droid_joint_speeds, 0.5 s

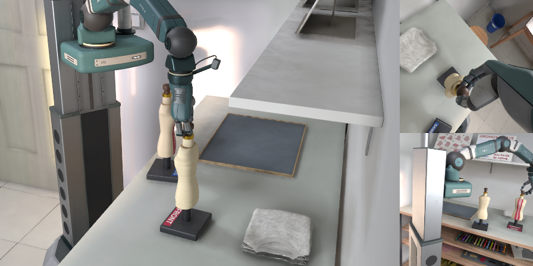R joints 7 59 50 70 44, 704 -43 333, -38 46 -80, 51 -62 -60, 22, tips 15 28 124, 24 65 126, 6 66 126. Torso joints 827. Base. Camera 1679 -737 861, -73 55 -42, 59 81 3

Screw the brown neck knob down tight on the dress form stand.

[-0.02, -0.29, 0.54, -0.24, 2.16, 0.93, 0.000, 0.000, 0.000, 0.000, 0.000, 0.000, 0.000, 0.000, 0.000, 0.000, 0.000, 0.000, 0.000]
